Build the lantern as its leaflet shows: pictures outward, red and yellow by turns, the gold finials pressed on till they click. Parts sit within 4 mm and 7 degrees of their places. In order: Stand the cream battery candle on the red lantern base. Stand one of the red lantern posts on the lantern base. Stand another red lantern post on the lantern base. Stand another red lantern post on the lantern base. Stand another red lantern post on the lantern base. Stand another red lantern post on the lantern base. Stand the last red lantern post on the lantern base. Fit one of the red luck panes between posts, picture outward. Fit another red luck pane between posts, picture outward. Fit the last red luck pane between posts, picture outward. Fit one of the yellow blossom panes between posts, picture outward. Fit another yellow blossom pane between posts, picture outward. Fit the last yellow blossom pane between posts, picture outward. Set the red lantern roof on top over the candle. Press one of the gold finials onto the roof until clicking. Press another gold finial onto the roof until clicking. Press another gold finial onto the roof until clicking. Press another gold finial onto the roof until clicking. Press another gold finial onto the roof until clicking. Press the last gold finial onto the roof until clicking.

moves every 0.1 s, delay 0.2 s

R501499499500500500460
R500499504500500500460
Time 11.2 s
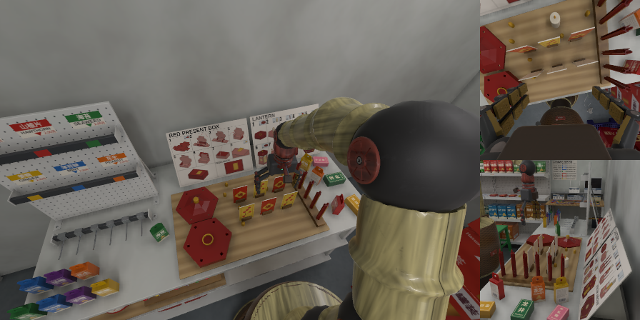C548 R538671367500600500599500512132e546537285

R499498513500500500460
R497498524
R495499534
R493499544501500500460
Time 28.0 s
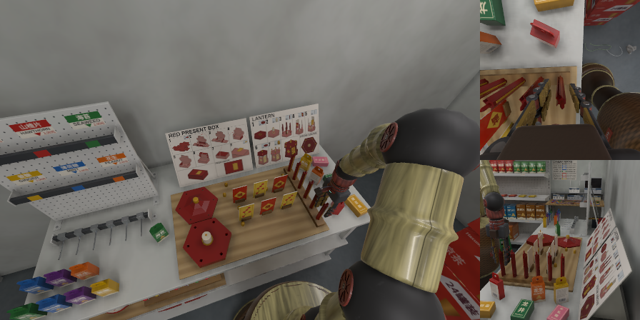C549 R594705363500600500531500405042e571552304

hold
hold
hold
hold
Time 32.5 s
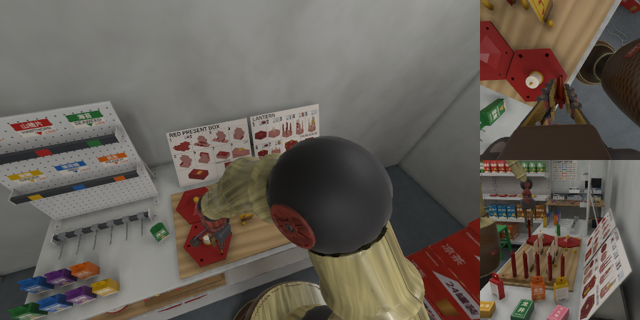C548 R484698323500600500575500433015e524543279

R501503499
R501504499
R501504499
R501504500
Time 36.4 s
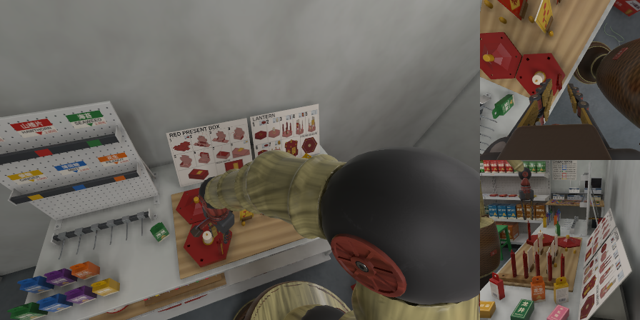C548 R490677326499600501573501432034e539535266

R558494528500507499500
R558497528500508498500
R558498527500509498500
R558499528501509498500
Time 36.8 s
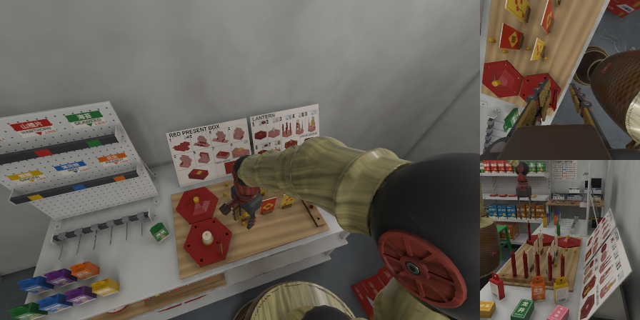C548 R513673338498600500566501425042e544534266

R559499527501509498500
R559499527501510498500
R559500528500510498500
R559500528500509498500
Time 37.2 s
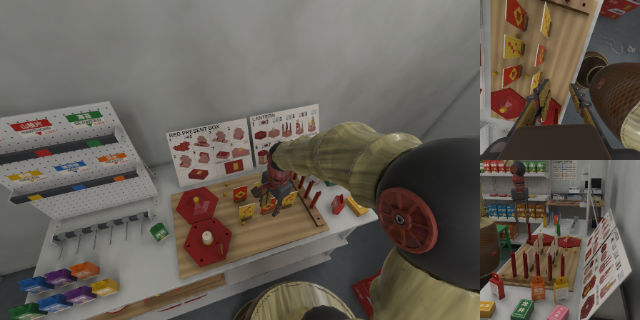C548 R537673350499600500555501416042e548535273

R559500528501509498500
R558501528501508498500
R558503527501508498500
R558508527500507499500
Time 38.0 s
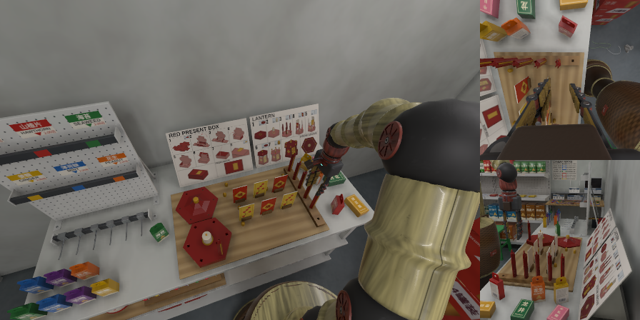C549 R584678375499600499534500406042e563545298

R504544501501501499500
R500536498
R499527498
R500517498
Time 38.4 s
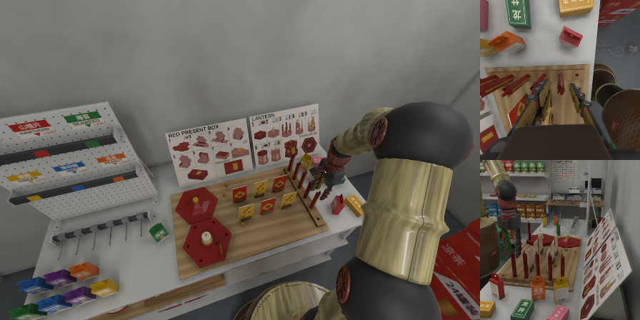C549 R589698377499600499531499405042e568553308

R500510498
hold
R499500499
hold
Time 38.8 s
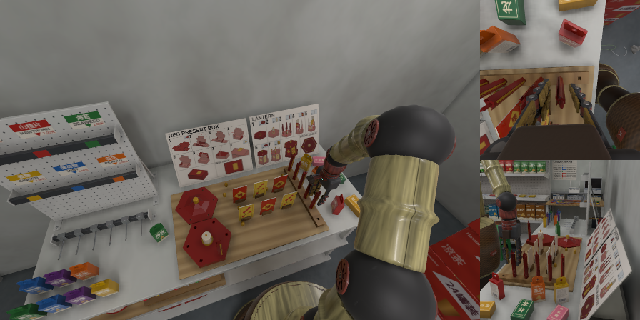C549 R590705377500600500531500405042e569556311

hold
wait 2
R498498499
hold
hold
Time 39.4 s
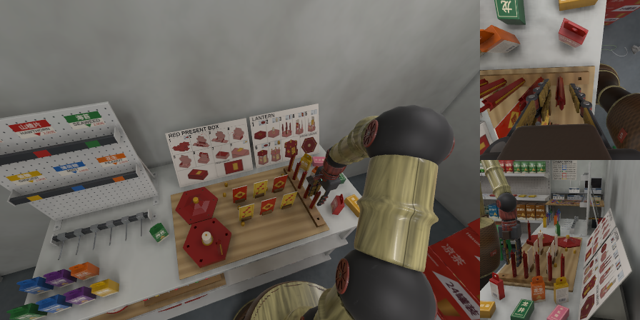C549 R589705377500600500531500405042e569556311

hold
R499498499500500500465
hold
hold
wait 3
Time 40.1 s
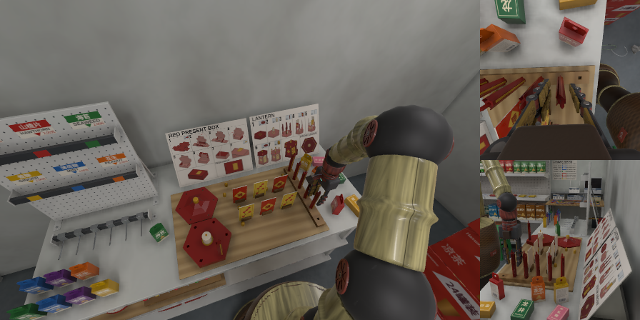C549 R589705377500600500531500405039e569556311

hold
hold
hold
hold
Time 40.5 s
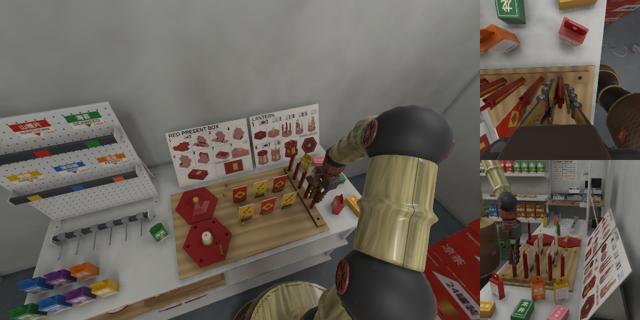C549 R589705377500600500531500405016e569556311

hold
hold
hold
hold
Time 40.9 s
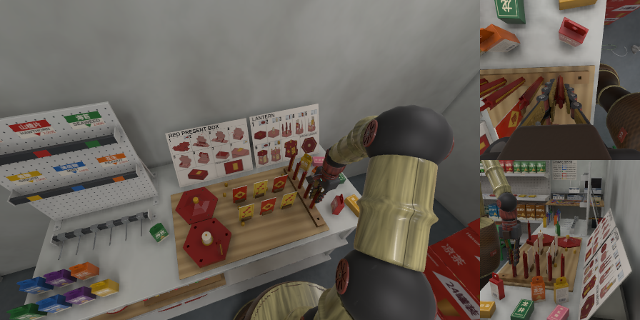C549 R589705377500600500531500405015e569556311

R500490499
R499479499
R498465498
R497455498501501500500
R492447495500503500500
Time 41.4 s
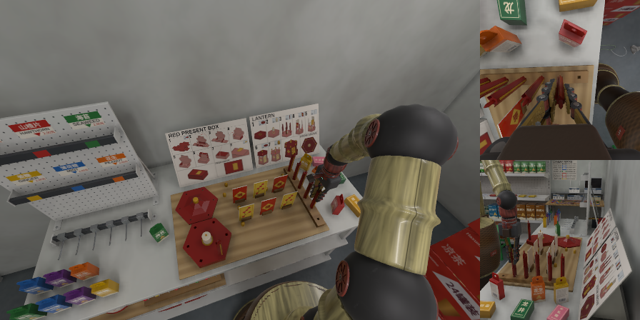C549 R589699377500600500531500405015e567552307

R486443493499504500500
R478444489499504500500
R469449485499504500500
R460458481499505500500
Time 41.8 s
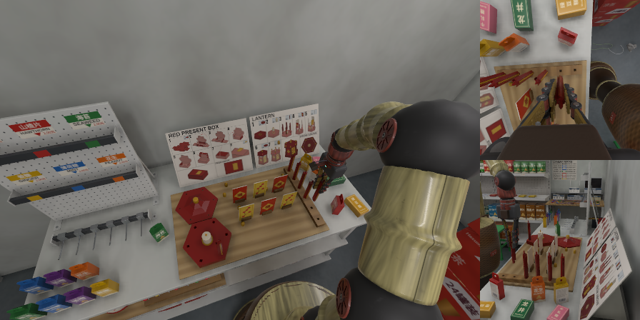C549 R585677375500600501527501404015e561542292

R454467478499505501500
R449478475499505501500
R446486474499505501500
R445492473499506501500
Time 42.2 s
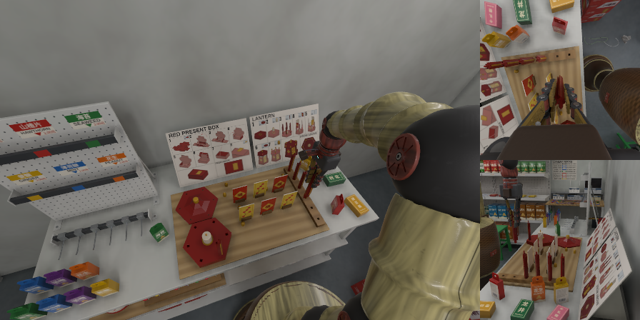C548 R568660367501600501520501402015e553535277

R445496473499506502500
R445499472499506502500
R446500472499506501500
R446500472500506501500
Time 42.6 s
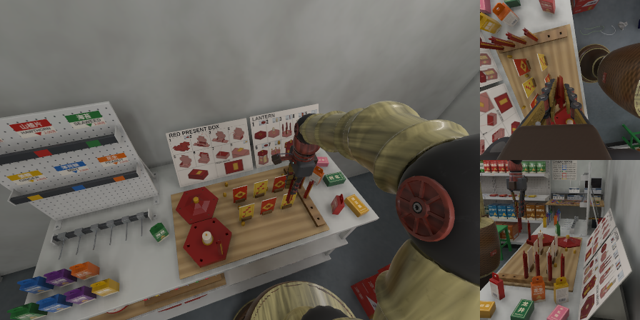C548 R544658356501600501512500401015e548533266

R445499472500506502500
R445499472499507502500
R446499473499507502500
R446500473499506502500
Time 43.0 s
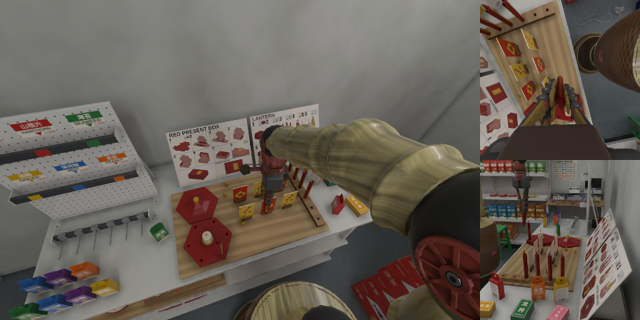C548 R521658344502600501502501400015e547532259

R446500473499506502500
R446499472499506502500
R445499472499505502500
R446504473499505502500
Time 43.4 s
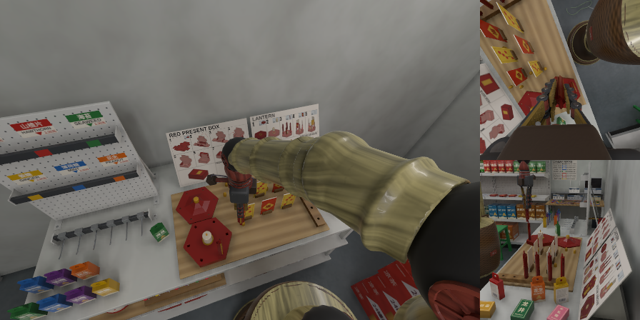C548 R497658333502600501493501400015e544532259

R448511473499505502500
R453523476499505502500
R461535480499504501500
R473546485499503501500
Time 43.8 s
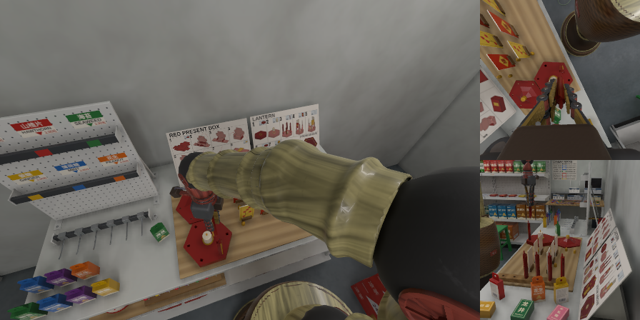C548 R475661322501600501485501401015e536534264

R484552490500503502500
R494549495
R500542497500501501500
R502533498500501501500
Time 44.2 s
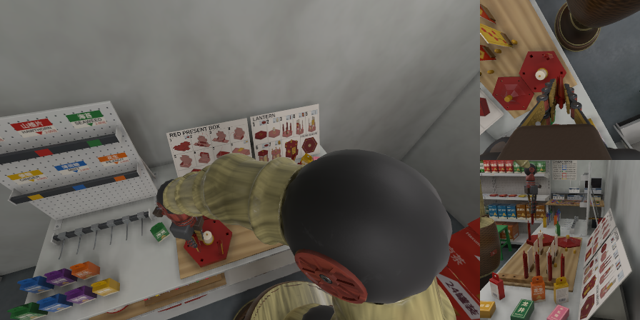C548 R464682317501600500481500402015e523540272

R501525498
R501515499
R501508499
hold
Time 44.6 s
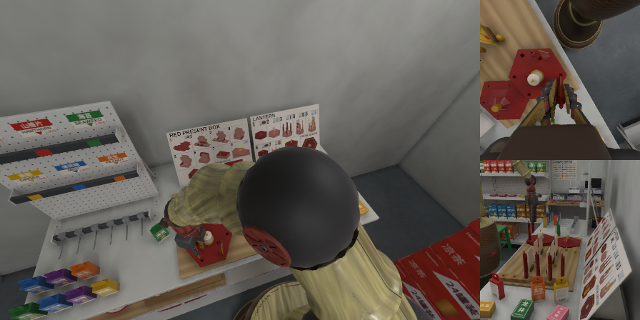C548 R464695316500600499480500402015e516544277

hold
hold
hold
R501499499
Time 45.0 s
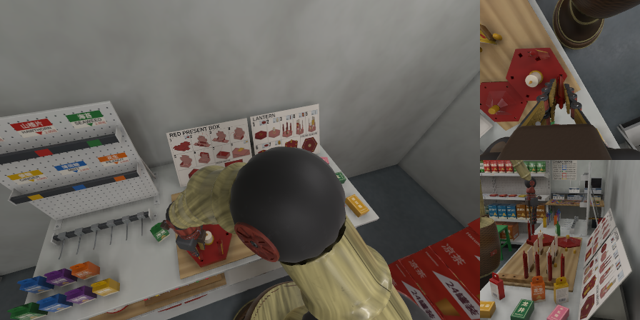C548 R464697316500600500480500402015e516545278

R502499499
R503499499
hold
hold
hold
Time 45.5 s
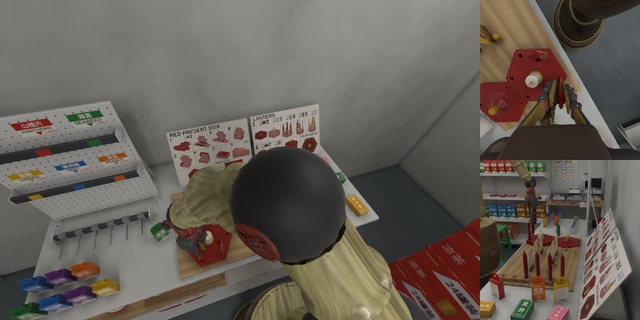C548 R464697316500600500480500402015e516545278

R501499499
R501501499
R502503499
R502504499
R501504499
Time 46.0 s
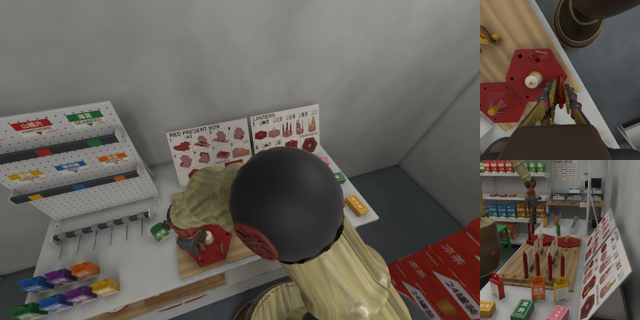C548 R465698316500600500480500402015e515545278

R501504499
R501504499
R502504499
R502504500
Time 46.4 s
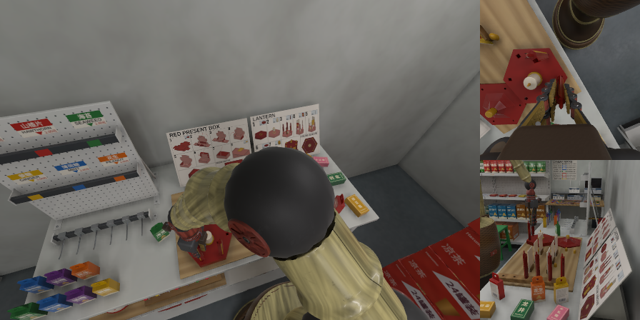C548 R465701316500600500480500402015e514547279

R501504500
R501504499
R501502499
R501498499
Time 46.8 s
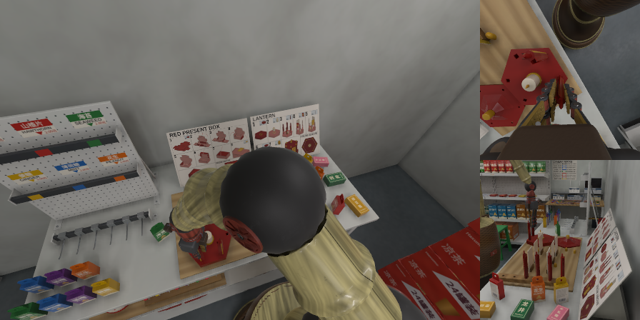C548 R465703316500600499480499402015e512548281

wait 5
R501498499500500500519
R502498500
hold
R502499499501500500500
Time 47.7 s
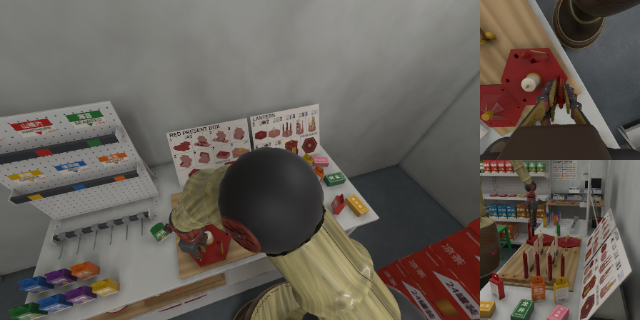C548 R465703316500600499480499402015e512548281

hold
R501498499
hold
hold
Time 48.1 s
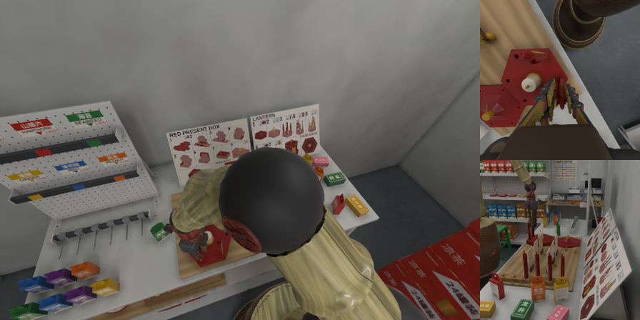C548 R465703316500600500480500402028e512548280

hold
hold
R501490499
R501479499
R501465499
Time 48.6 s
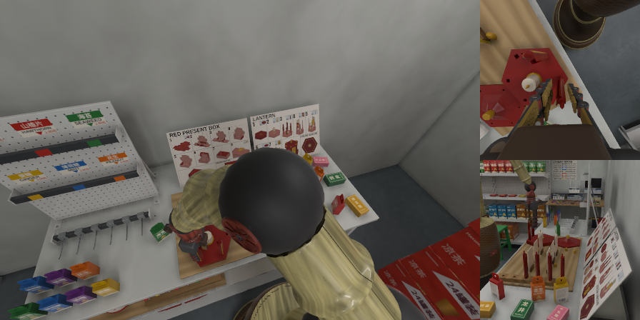C548 R465703316500600500480500402034e513547280

R502456500
R508450504500499500500
R518451509499498499508
R533463519499497499500
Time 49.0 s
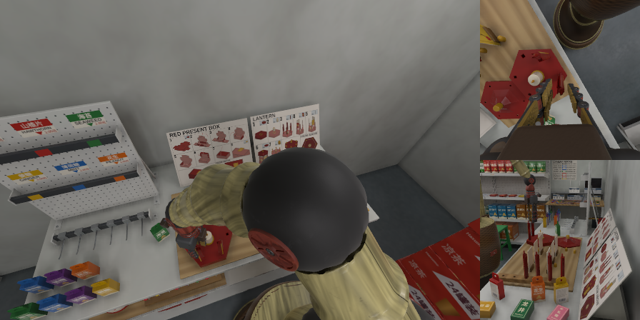C548 R465687317500600501480500402034e524540272

R545478528500496500500
R552490532500495499500
R554494532500495499500
R555496531500494499500
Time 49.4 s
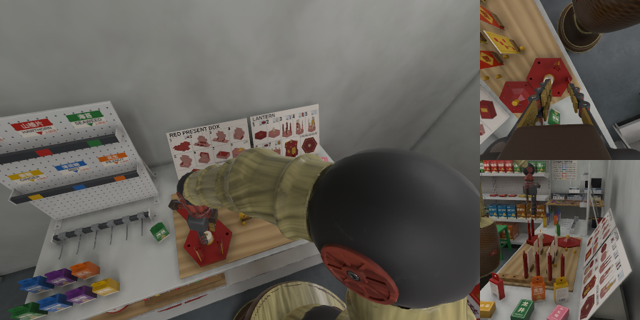C548 R480674326499600500485500401042e535536269

R555497531501493499500
R555499531501493498500
R555499532501493498500
R555499532501492498500
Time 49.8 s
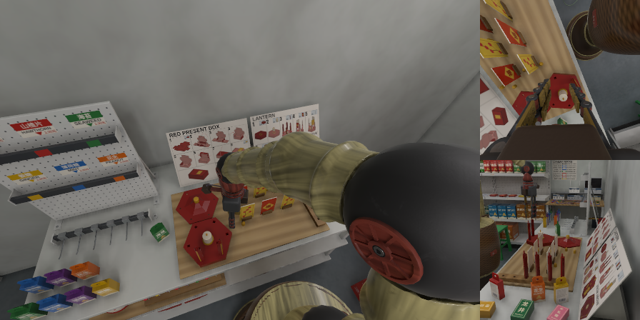C548 R502673340499600499494499400042e540535271

R555499532501492499500
R555500532501492499500
R555499532501492498500
R555499532501492498500
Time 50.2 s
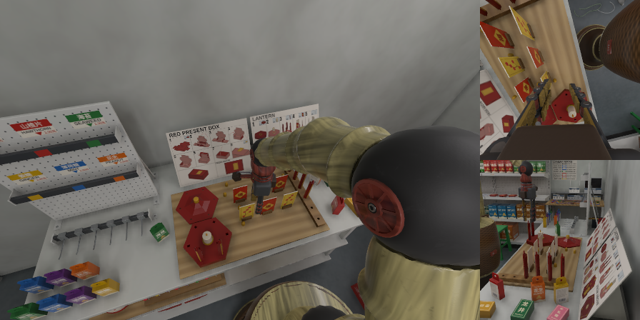C548 R525673354499600499506499400042e545537278

R555499532501492498500
R556500532501492499500
R555500532501493499500
R555502531501494498500
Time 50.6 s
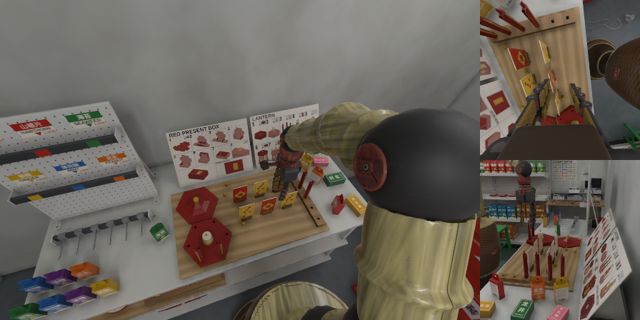C548 R548673368499600499517499402042e550539288

R555504531501494498500
R554508531501494499500
R551515529501495499500
R539529522501496499500
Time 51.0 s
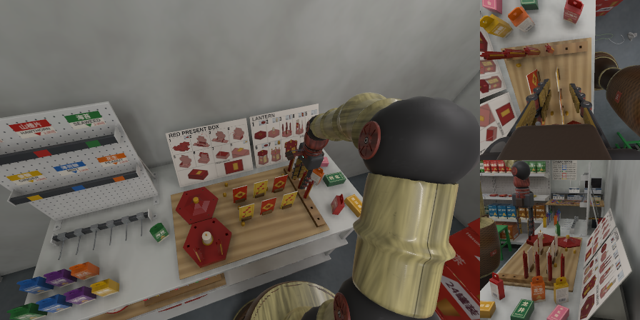C549 R570674382499600500526500404042e558545300

R526542514
R512547506
R503544500
R499535498
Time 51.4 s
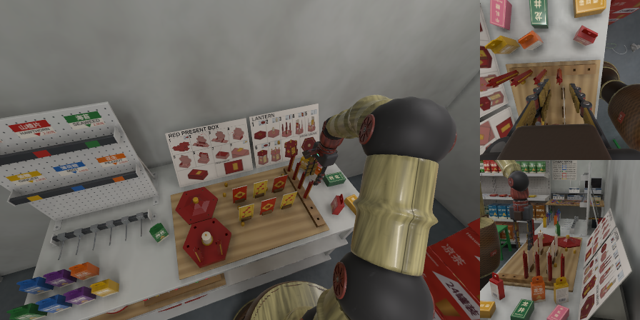C549 R585689391499600499531500405042e565555313

R499526498501499499500
R500516499
R500508499
R499503498
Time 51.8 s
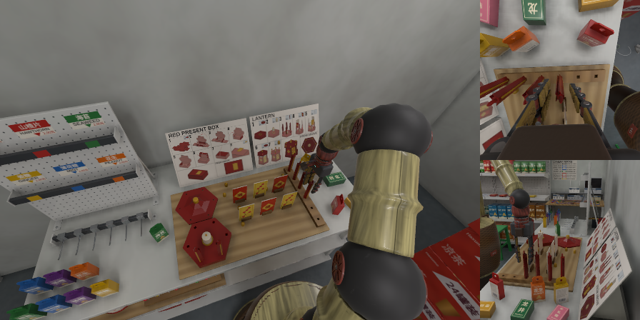C549 R585703391500600500532500405042e567560318

hold
R499499499
hold
hold
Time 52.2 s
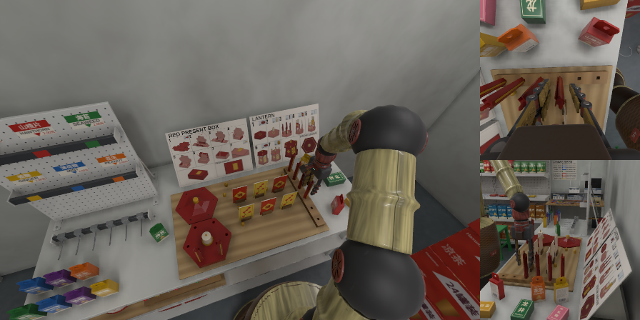C549 R585705391500600500532500405042e567561318

hold
R499498499
R498498499
hold
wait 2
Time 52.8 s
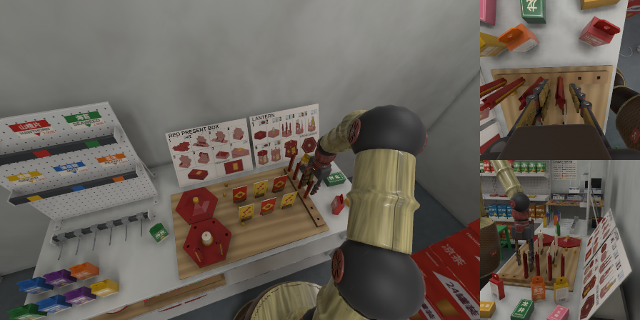C549 R585705391500600500532500405042e567561318

R500498499500500500465
hold
hold
hold
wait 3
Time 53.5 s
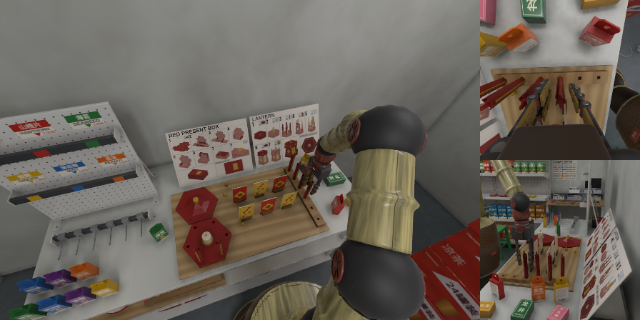C549 R585705391500600500532500405034e567561318

hold
hold
hold
hold
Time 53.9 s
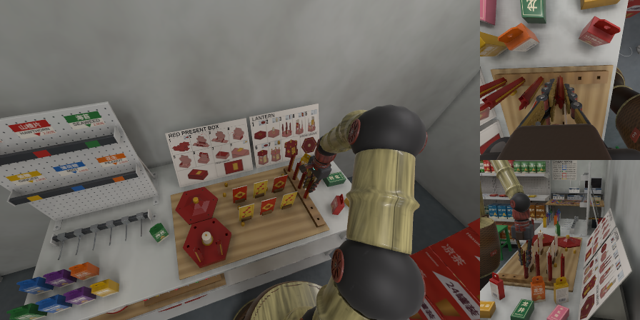C549 R585705391500600500532500405016e567561318

hold
hold
hold
R499489499
R499478499
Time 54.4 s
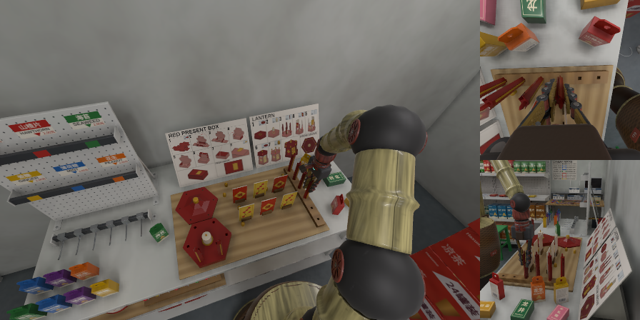C549 R585705391500600500532500405015e567561318

R498464498500497500500
R496455497500493500500
R490446494500489500500
R481444490499486500500
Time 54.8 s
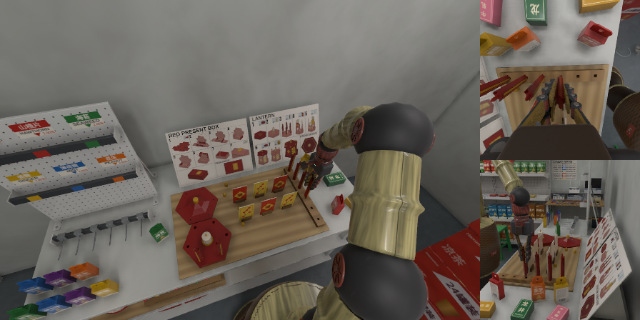C549 R584694390500600501535501406015e565554311

R469449485499483500500
R458460480499481500500
R450475475499480500500
R446487473499478500500
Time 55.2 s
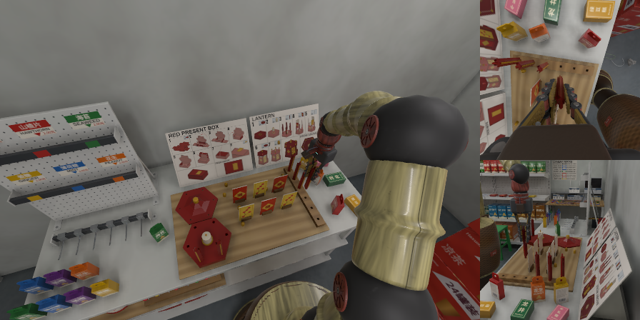C549 R575673386500600501554500416015e557543297

R444496472499477501500
R444498472499476501500
R444499471499475501500
R444499471499475501500
